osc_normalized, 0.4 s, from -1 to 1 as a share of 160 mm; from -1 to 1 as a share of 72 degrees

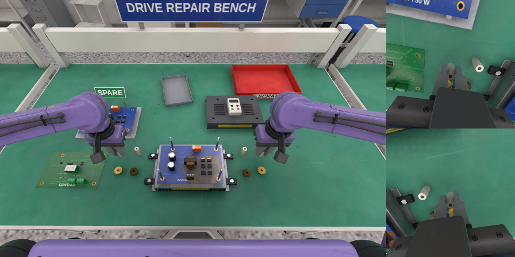R 388 -231 50, -1 0 -100, 0 -100 0, 14. L 389 249 49, 0 0 -100, 0 -100 0, 14. Base. Head 0 56. Camera 122 0 572, 57 0 -82, 0 -100 0

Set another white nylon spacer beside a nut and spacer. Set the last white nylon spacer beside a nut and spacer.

[-0.003, -0.001, -0.071, 0.000, 0.000, 0.000, 0.81, 0.002, 0.000, -0.069, 0.000, 0.000, 0.000, 0.81, 0.000, 0.000, 0.000, 0.000, 0.000]
